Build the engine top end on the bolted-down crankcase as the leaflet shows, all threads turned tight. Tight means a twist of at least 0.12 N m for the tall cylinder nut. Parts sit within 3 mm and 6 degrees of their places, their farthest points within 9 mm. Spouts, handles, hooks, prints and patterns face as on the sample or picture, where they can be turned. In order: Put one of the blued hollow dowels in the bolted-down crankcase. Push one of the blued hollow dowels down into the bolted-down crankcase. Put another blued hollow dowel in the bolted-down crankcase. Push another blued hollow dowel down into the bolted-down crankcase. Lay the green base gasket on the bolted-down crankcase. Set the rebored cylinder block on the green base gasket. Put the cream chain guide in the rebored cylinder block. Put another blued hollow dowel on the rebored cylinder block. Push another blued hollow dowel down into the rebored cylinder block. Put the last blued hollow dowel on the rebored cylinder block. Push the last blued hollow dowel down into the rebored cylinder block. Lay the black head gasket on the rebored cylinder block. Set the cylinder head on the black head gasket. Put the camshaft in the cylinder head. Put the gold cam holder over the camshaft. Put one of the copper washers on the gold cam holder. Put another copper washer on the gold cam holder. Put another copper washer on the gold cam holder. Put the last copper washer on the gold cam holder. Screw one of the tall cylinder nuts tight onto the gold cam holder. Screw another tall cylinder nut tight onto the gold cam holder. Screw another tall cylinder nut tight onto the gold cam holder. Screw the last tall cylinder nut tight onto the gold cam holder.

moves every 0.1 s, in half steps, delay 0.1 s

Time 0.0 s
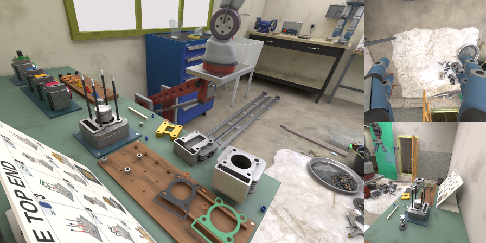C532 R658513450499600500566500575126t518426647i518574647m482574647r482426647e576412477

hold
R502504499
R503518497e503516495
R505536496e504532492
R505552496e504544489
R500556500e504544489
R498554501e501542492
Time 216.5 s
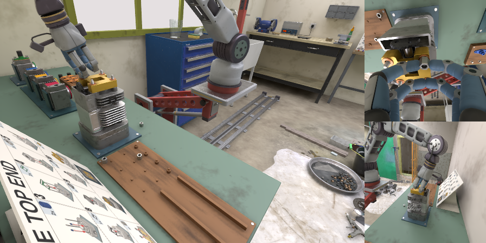C532 R429552397524594523430501571012t518485633i518514631m482506631r482494630e490469433

Ri500500499r500500498
Rt500495499i500504499m500504499r500496499
Rt501493499i500509500m500511500r500490500
Rt501495499i500510500m500511500r500489501
Rt501500499i500505500m500509501
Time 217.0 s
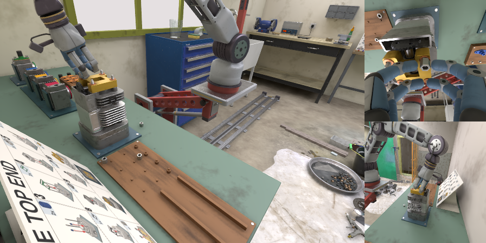C532 R429552397524594523430501571024t518479632i518520630m482512630r482488630e490469433

Ri500500501
R500492500i500497500
R500478500i500496500
R507460505499494498500
R520448515496484498500m500501500r500499500
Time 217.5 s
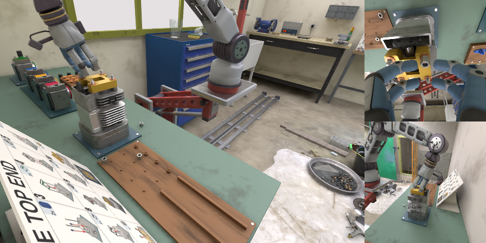C532 R429550397524594523429501571025t519481631i518521631m482519631r482481631e491469433

R546454535488468494500
R575470555481448492500
R592500569476432489500
R597526568473420489500
R588552560471412487500
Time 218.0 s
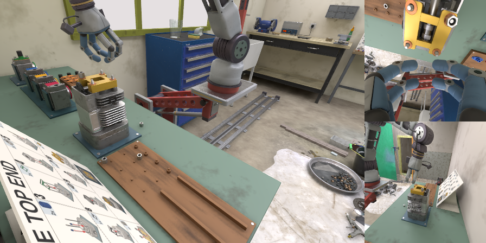C532 R445543408521596518408513537023t519481631i518519630m482520631r482480631e504453443

R579566550471408490500
R566580540471408490500
R555588530472408491500
R546596519475408495500
R540602511475408497500
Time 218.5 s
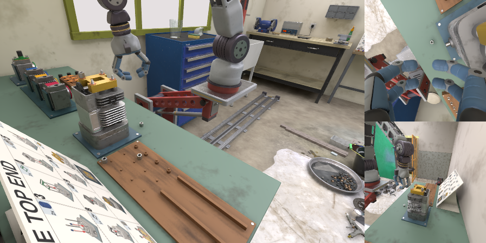C532 R462562418518598510412521457023t519481631i518519630m482520631r482480631e515443452

R532610502473408499500
R526618491474410500500
R519618482478418502500
R511614476481428502500
R505592478487448503500
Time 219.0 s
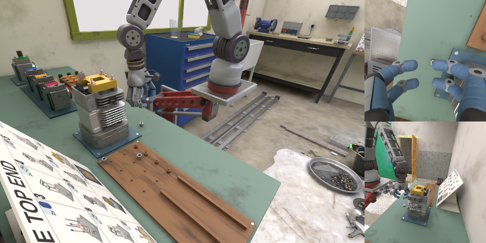C532 R469590417514599501466506406023t519481631i518519630m482520631r482480631e508449446

R503562482491468502500
R501532489496484501500
hold
hold
hold
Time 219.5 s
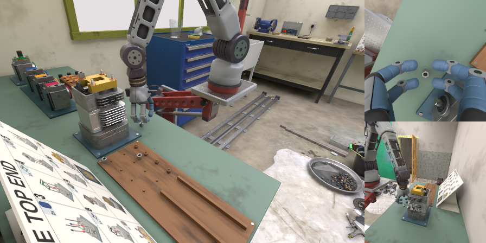C532 R470602414514599499487501401023t519481631i518519630m482520631r482480631e500457440

hold
R500510500
R502522499
R502534499
R503536500498500501500
R503532500
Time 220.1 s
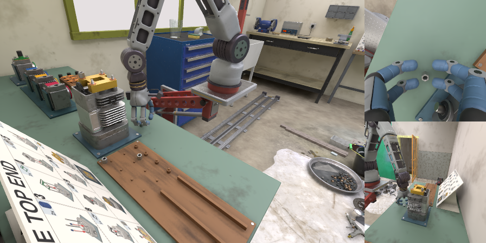C532 R470606413514599499487501401023t519481631i518519630m482520631r482480631e498459438

R503524500t500502500i500498500m500498500r500502500
R503516500501500504500t500505500i500495500m500495500r500505500
R500506500502500509500m500495500
Rt500504500i500495500m500495500r500505500
Rt500499500i500499500m500499500r500501500
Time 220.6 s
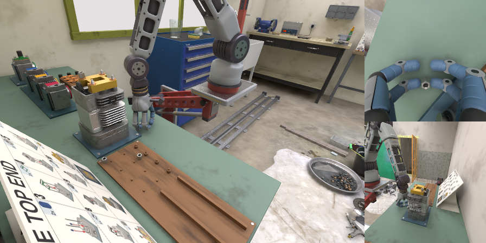C532 R470611414510600499487500401014t519485631i518515631m482516631r482484631e496462436

R500500500t500503497i500492496m500492496r500508496
Rt500509494i500485491m500484490r500516490
Rt500513491i500480486m500478485r500521485
Rt500509495i500487492m500481488r500518488
Rt500496504i500508506m500500501r500500501
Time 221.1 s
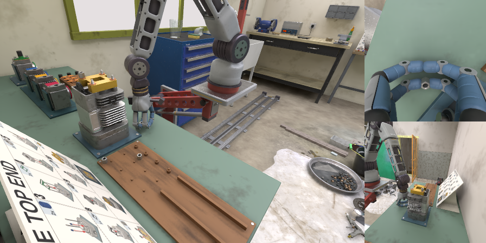C532 R470611414509600499487500401000t519492625i518504625m482513629r482487629e496462436

R500492500r500500502
R500480500t500495504i500508505
R500456500500496500500m500499500
R499432498500486500500r500502500
R496402495500470500500m500498500r500503499
R491378492501452502500
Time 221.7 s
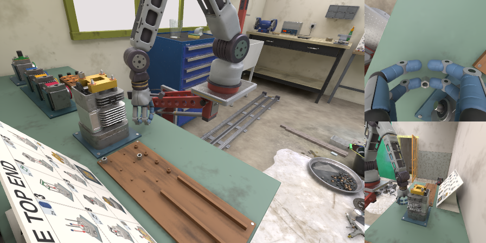C532 R470603413509600499490500400009t519487630i518512630m482514631r482485632e501457439

R486364489502440499500m500497499
R479360484503432497500r500503498
R471364477502430496500
R463366471502428496500
R454378462502434496500m500496498r500503498
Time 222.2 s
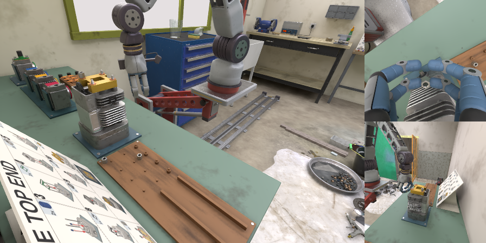C532 R466570410509599505540501408009t519487630i518512630m482514632r482486631e517444448

R444392453502444496500
R444422453502460496500r500504498
R454456460502474496500m500496498
R471484474502488499500
R487498487500496500500
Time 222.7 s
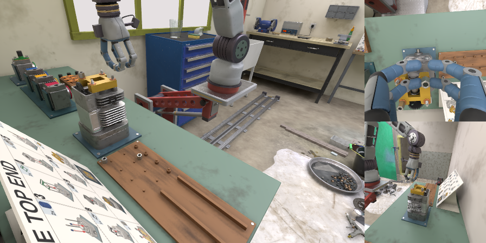C532 R455547401509599509573500432009t519487630i518512630m482514631r482486631e516445446

Rm500495497
hold
R500500500500500500500
Rr500505498
R500502500m500495498
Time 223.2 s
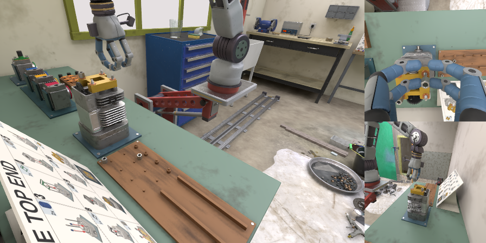C532 R452546399509599510576500435009t519487630i518512630m482513631r482486631e515446445

R499510498
R499516498503500500500
R499518498
R499518498
R500516500
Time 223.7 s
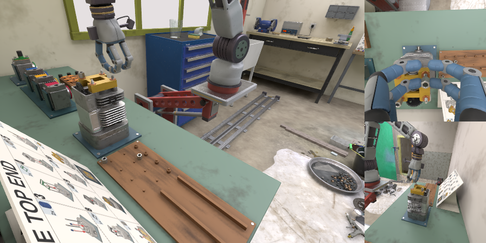C532 R452548398509599511576500435009t519487630i518512630m482513631r482486631e514447444

R500514500r500506497
R500510500
R500508500m500494497
R500504500
hold
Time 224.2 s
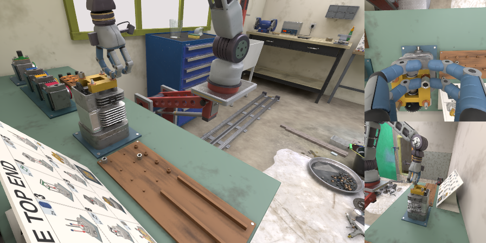C532 R452552398509599511576501435009t519487630i518512630m482513631r482487631e513447443

hold
R502500499500510500500
R503500497500526500500
R505502493500550500500
R505502491500570500500
R504500489500582500500
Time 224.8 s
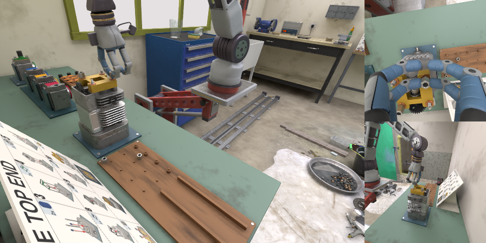C532 R452552398510599510568501427009t519487630i518512630m482513631r482487631e513447443

R504500489500580500500
R502500490500562500500r500507497
R502500493500542500500t500498500i500503500m500496498r500504498
R503500497499522506500t500496500i500505500m500499498r500502498
R507498499498508510500r500501498
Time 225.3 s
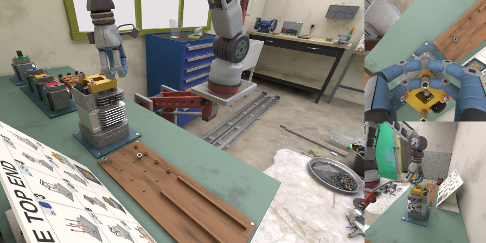C532 R453552395514599503511501401010t519487630i518513630m482513630r482487631e513447444

R517498502m500500498r500501498
R523498502m500500499r500500498
R518500509m500501499
R503500513m500502500r500498500
R472502510m500503501r500497502
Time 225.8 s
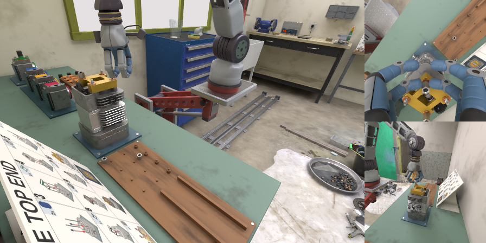C532 R456552395510600501507501400018t519483630i518517630m482514629r482486629e517445446

R450500499m500502502
R453500484m500500501
R484500474
R526502479m500499500
R552500497
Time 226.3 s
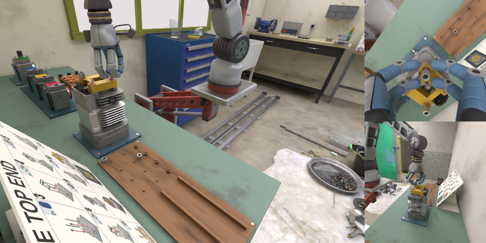C532 R450552394510599501507501400018t519483630i518517630m482518631r482484630e512448444

R545500518
R516500526
R474500521
R451500503
R456502484
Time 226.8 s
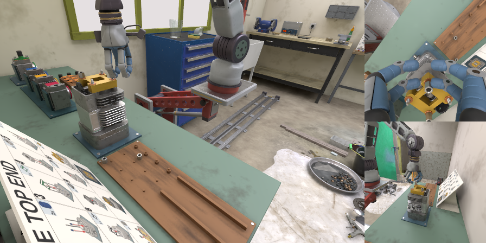C532 R455552397510600501508500400018t519483630i518517630m482518631r482483631e516445446

R484502474
R526502479
R550500495
R544498516
R516500526
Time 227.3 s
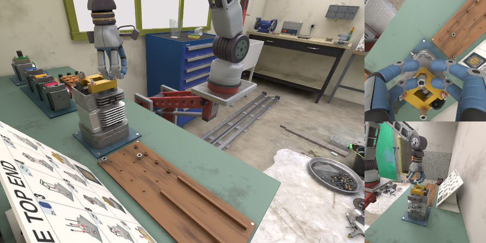C532 R454552394510600501508501400018t519483630i518517630m482517631r482480631e515446444

R472500523
R450502505
R456502484
R486500473
R528500477
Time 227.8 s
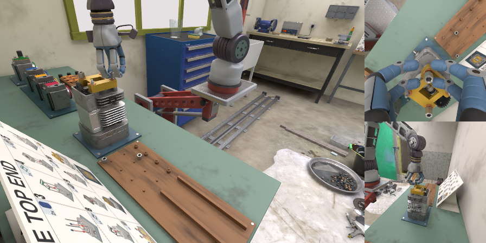C532 R450552396510599501508501400018t519483630i518517630m482518631r482483631e512447445

R550500495
R545500518
R516500526
R472500523
R448500503
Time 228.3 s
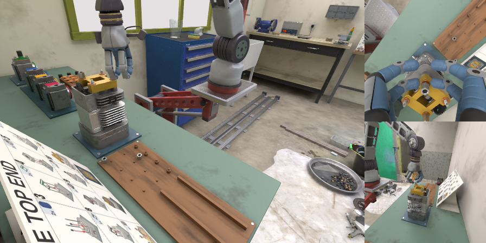C532 R457552396510600501508501400018t519483630i518517630m482517631r482483631e517445446

R456502484
R486500473
R528500477
R550500495
R545500518
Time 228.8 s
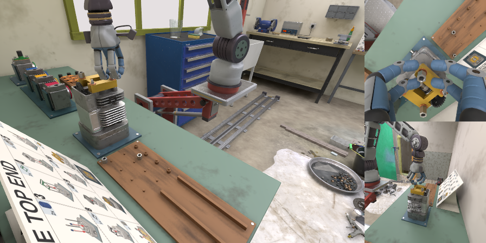C532 R451552393510600501508501400018t519483630i518517630m482517631r482481631e513447444

R516500526
R472500523
R450502505
R456502484
R486500473
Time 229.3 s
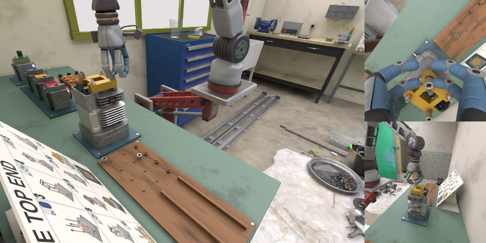C532 R452552397510600501508500400018t519483630i518517630m482520632r482483631e514446446

R528500477
R550500495
R545500518
R516500526498500501500
R474500521
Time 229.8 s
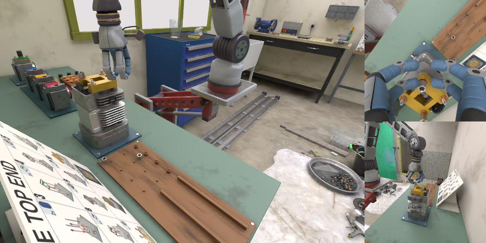C532 R456552394510600501508501400018t519483630i518517630m482517631r482480631e516445445

R450502505
R456502484
R484500474m500497499
R528500477
R550500495
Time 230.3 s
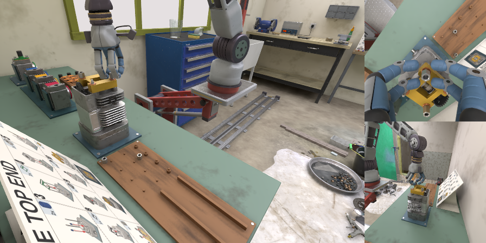C532 R450553394509600501508500400018t519483630i518517630m482517631r482483631e512448444

R545500518
R516500526
R474500521
R448500503
R456502484
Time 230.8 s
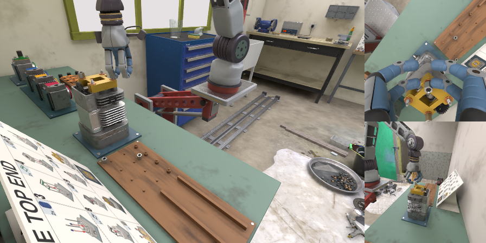C532 R455552397509600501508500400018t519483630i518517630m482518631r482483631e516445447

R484500474
R528500477
R549500497
R545500518
R516502526
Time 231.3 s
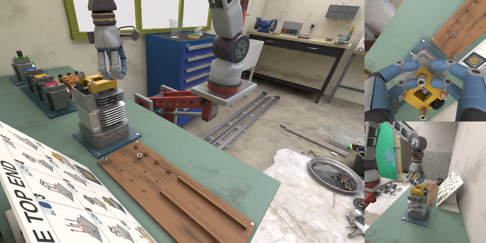C532 R454552394509600501508500400018t519483630i518517630m482517631r482480632e515446444

R474500521
R449500507
R455500498m500499499
hold
R497500500
